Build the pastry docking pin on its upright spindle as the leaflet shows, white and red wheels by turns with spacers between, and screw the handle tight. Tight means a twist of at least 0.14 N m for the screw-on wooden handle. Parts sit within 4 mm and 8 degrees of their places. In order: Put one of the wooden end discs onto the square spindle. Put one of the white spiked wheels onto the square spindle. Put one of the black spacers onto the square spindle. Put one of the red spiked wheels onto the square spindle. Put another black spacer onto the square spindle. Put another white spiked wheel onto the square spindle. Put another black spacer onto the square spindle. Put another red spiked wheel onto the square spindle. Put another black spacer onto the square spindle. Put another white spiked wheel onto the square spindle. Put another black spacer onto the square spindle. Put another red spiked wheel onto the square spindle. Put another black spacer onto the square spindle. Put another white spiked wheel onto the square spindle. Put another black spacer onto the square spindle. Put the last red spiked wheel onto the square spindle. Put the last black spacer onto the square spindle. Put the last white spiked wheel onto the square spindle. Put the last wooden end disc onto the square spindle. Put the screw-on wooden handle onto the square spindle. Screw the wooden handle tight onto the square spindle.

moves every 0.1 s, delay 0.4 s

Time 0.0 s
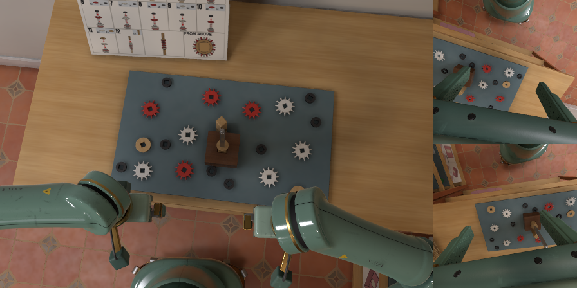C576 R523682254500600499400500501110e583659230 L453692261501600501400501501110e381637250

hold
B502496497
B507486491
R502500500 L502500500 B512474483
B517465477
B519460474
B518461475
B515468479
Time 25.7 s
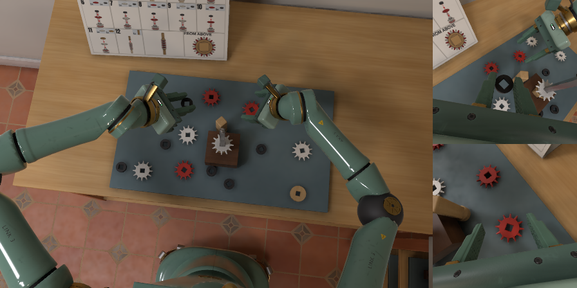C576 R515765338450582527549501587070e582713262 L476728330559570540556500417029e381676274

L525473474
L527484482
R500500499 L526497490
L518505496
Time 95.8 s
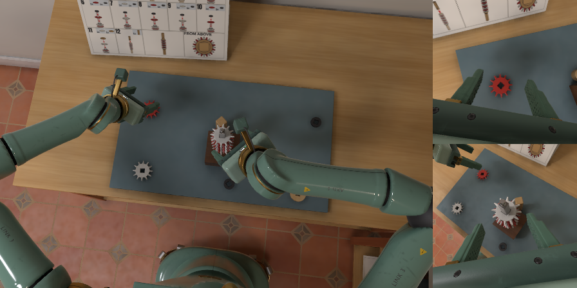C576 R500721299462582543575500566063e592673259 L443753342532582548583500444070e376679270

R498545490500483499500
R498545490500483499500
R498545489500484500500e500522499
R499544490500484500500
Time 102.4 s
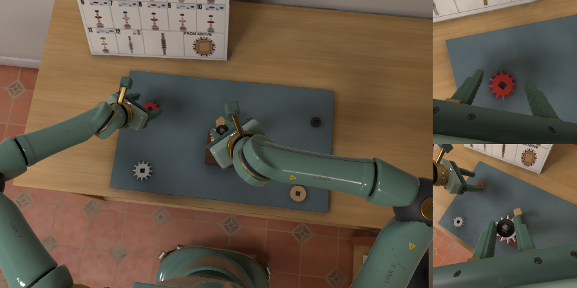C576 R495716308467582547582500558029e583670264 L443765342532582547583500444070e378686272

R500509499
R500505499
L500500499
hold
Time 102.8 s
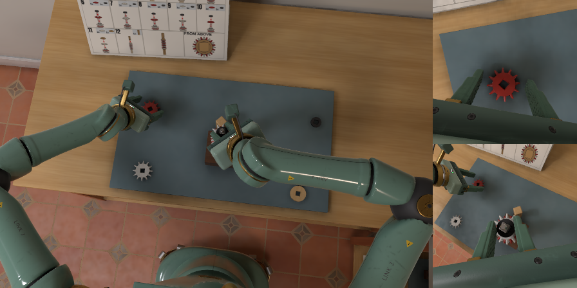C576 R495722308467582547582500558029e583673264 L443771342532582547583500444070e379689273

L500500500500500500460
L500499500500500500460
L500499499500500500460
L500499499500500501461
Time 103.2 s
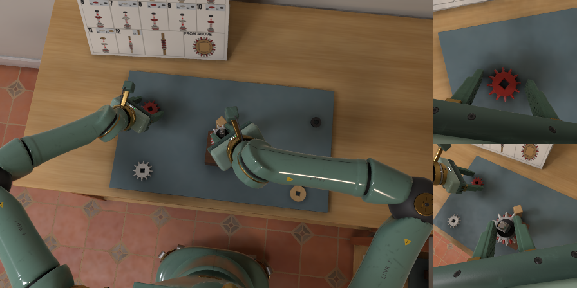C576 R495724308467582547582500558029e583675265 L443772342532582547583500444070e379690273

hold
hold
R500500499500500500514
hold
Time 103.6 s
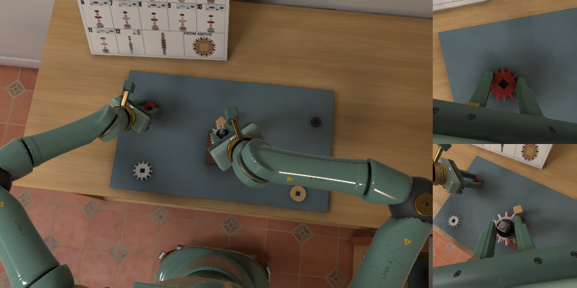C576 R495724308467582547582500558029e583675265 L443772341532582547583500444039e379690273

hold
hold
hold
hold
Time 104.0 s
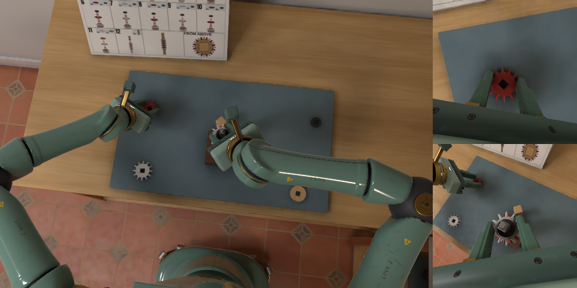C576 R495724308467582547582500558044e583675265 L443772342532582547583500444039e379690273

R505494492e506493495 L501489499
R513490485 L504478498500501500500
R527493485500499500500 L513466492500504500500e497479497
R539503491 L521459486500507500500e501476499
R544516504499498500500 L528456483500509500500e501475498
R543525514499497500500 L531457481500510500500e505476500
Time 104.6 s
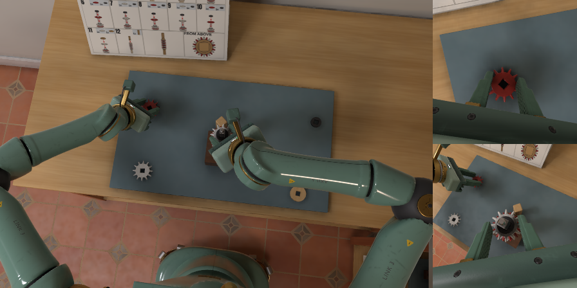C576 R497723306467582547582500558043e584674264 L443769342532582547583500444039e379689273

R542530519500497499500 L531458480500510500500e506477500
R542530520500497499500 L531457481500510500500e507477500
R542529519500497500500 L531456480500510500500e509477500
R542529518500497500500 L531457480499510500500e512477501
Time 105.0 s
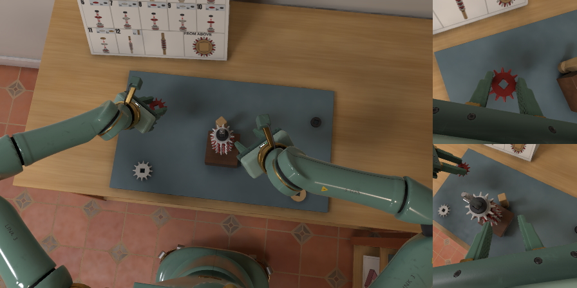C576 R513726305466582546580500560043e597676255 L453752336537582544577500436039e379679272

R542529519500497500500 L531457481499510500500
R542530519500497500500 L531457481500510500500
R542529519500497499500 L531457481500510500500
R542529518500497499500 L531459480500510500500
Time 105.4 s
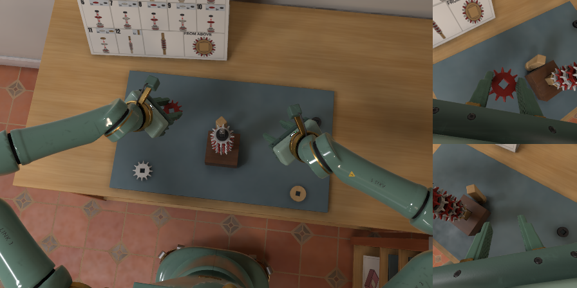C576 R530739314463582544577500563043e607684247 L466733328543582539567501425039e382669272

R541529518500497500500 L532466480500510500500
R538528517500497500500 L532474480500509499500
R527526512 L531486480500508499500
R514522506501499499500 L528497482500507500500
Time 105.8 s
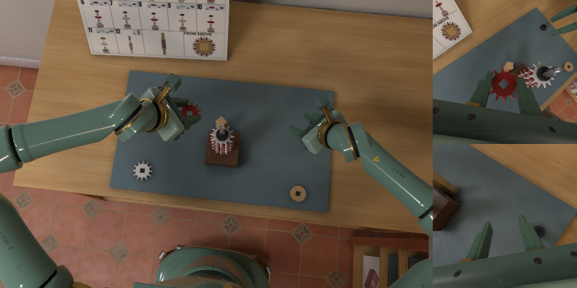C576 R548752323462582542574500567043e610691243 L480715320548582532555501416039e388660273

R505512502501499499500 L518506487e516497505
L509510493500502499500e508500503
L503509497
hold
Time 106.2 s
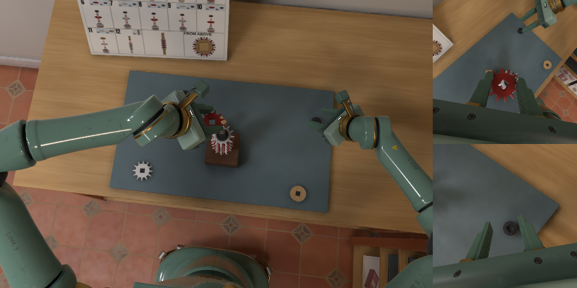C576 R562764330460582540572501570043e610698243 L494706312551582526544501410028e396655275

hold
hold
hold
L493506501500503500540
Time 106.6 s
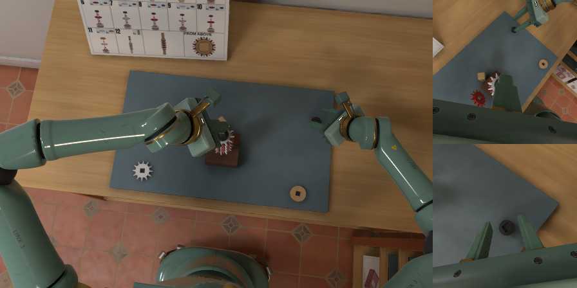C576 R562766330460582541571500570043e609699243 L498710310552582524541500409000e400655276

L485514502500506500540
L475523504500510500540
L468530506500514500530
L464534507500516500500
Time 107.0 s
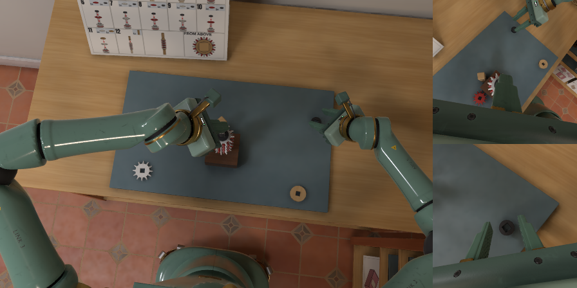C576 R562766330460582541571500570043e609699243 L498710310553582524541500409000e400655276

L464536507500516500500
L470540506500517500500
L478544505500518500500
L490547505500517500500
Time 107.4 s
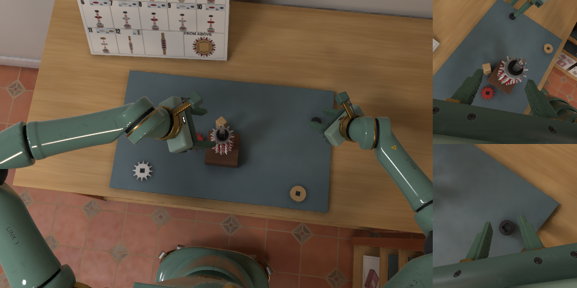C576 R562766330460582541571500570043e609699243 L486721312556582514524501403070e391664276

L500549504500517500500
L508549503500517500500
L512547502500515500500e526526514
L509537501501511500500e521519510
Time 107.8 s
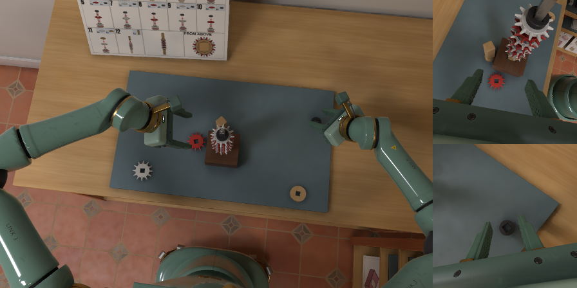C576 R562766330460582541571500570043e609699243 L475739314557582500499500400070e383677275

L504525500501508500500
L501512499
L500504500
L500500500
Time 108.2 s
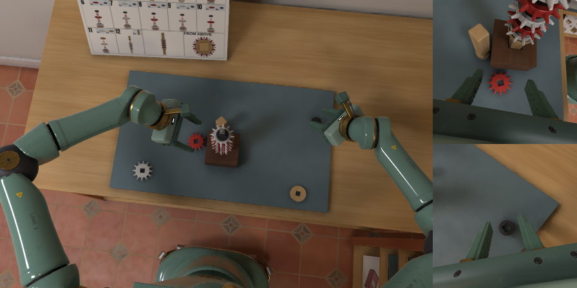C576 R562766330460582541571500570043e609699243 L478760316556582485476499403070e392690281

hold
L500500499
L500506499500501500500
L500513499
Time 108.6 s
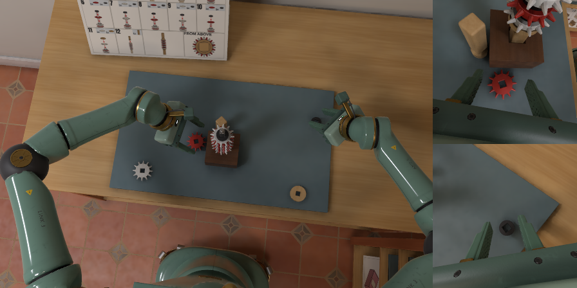C576 R562766330460582541571500570043e609699243 L478765316555582483471500404070e395694283

L501515500
L500514500
L500507499
L500502499
hold
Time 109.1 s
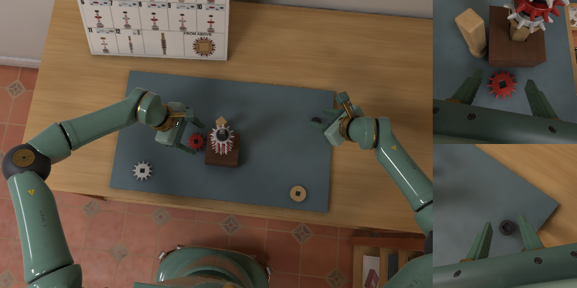C576 R562766330460582541571500570043e609699243 L479768316555582483470500405070e396696283

L500500500500500500460
L500500499500500500460
L500499499500500500460
L500499500501500500461
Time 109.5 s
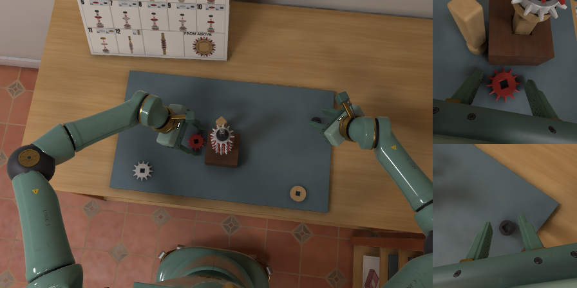C576 R562766330460582541571500570043e609699243 L479772316555582483470500405070e397698283

L500499500
L500499499500500500500
hold
L500500500
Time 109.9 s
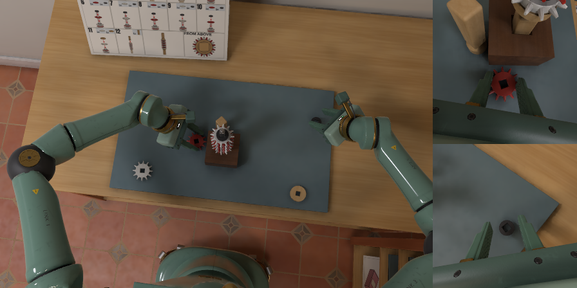C576 R562766330460582541571500570043e609699243 L479772315555582483470500405039e397698283

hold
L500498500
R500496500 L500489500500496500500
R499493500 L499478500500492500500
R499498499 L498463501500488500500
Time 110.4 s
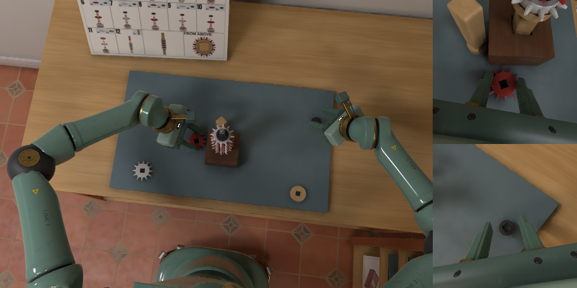C576 R562766330460582541571500570043e609699243 L479772316555582483470500405039e397698283

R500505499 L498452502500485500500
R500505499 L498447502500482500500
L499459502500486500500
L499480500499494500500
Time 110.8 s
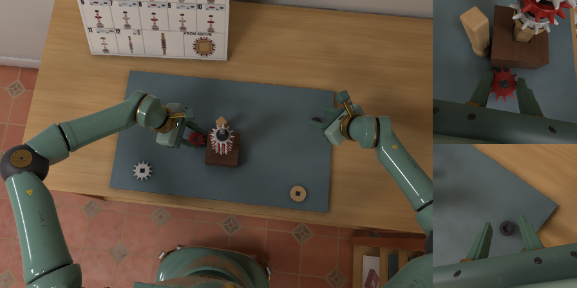C576 R562764331460582541571500570043e609699243 L479766316556582488478500402029e395695282

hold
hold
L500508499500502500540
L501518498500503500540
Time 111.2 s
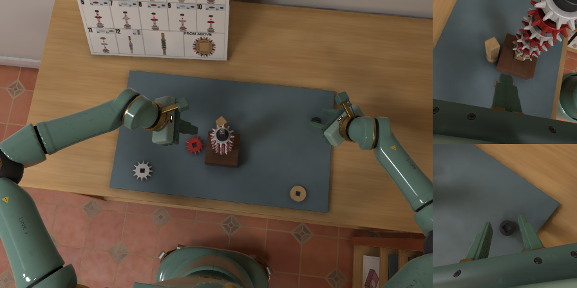C576 R562766330460582541571500570043e609700243 L478747317557582500500501400000e388683279

L502531498500506500540
L502538498500507500540
L502534498500506500500
L501523498501505500500
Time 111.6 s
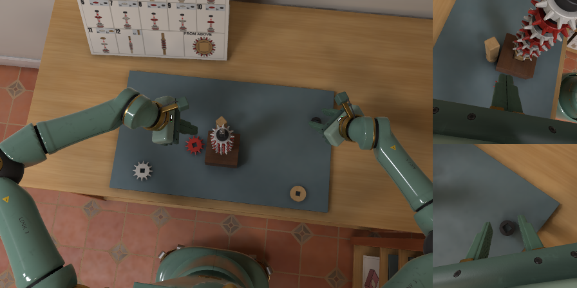C576 R562766330460582541571500570043e609700243 L478749317557582499498500400015e388683279

L500511498
hold
L500500499
hold
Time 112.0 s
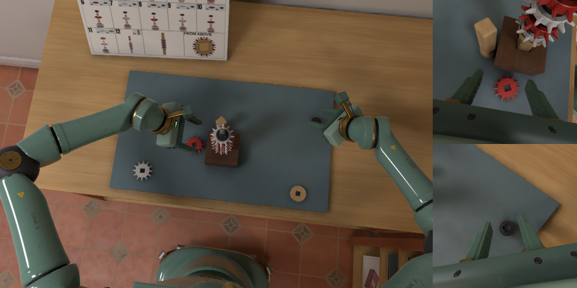C576 R562766330460582541571500570043e609700243 L479763316557582493489499401070e392692281

L499501499
L498506496
L496512492499501500500
L496515493
L498515496
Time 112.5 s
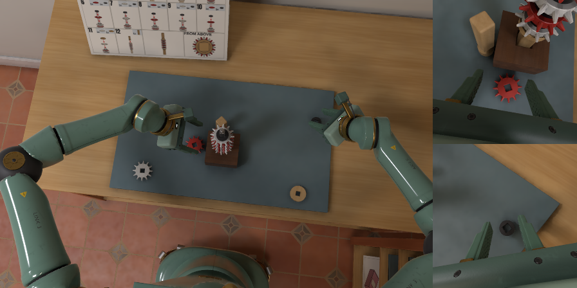C576 R562766330460582541571500570043e609700243 L479765316557582493488500401070e392694281

L499509498
hold
hold
L500499500500500500460
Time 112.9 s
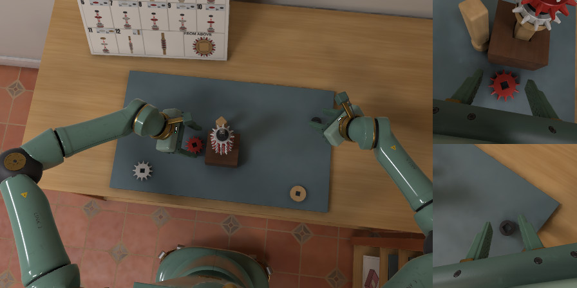C576 R562766330460582541571500570043e609700243 L478770314557582492487499401070e391696281

L500500500500500500460
L500500499500500499460
L500500499500500500490
L500499500500500500490
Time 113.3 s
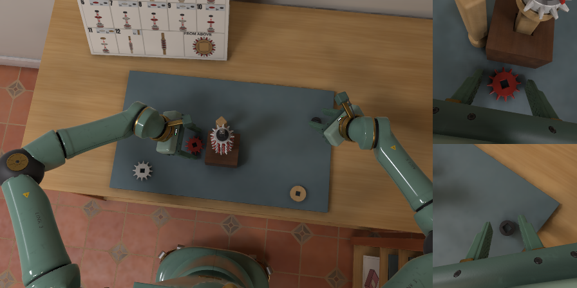C576 R562766330460582541571500570043e609700243 L478772313557582492487499401070e392698280

L500499500501500500490
hold
L500499499500500500500
hold
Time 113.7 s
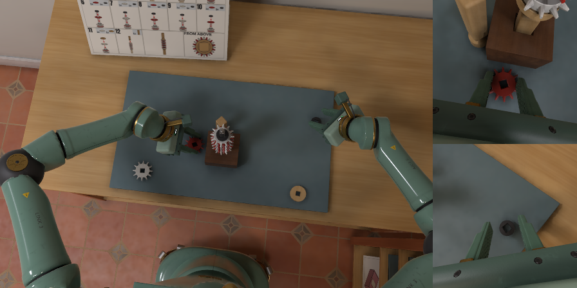C576 R562766330460582541571500570043e609700243 L478772313557582492487499401039e392698280

hold
hold
R500495500 L500490500500497500500
R500493500 L499478501500492500500
